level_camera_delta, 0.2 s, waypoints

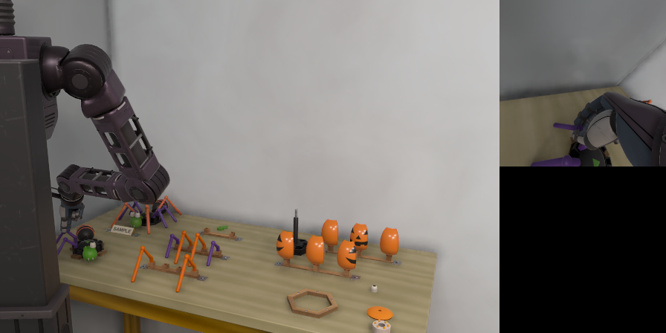R -542 537 1382, -16 98 -7, -23 3 97, 5, tips 13 30 104, 20 48 105, 4 48 105, -9 36 47, -18 35 43. Base. Camera 611, 0 24 97, 100 0 0

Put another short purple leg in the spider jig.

R499502500499500502495t499510497i499496498m500493497r500500500l500500500
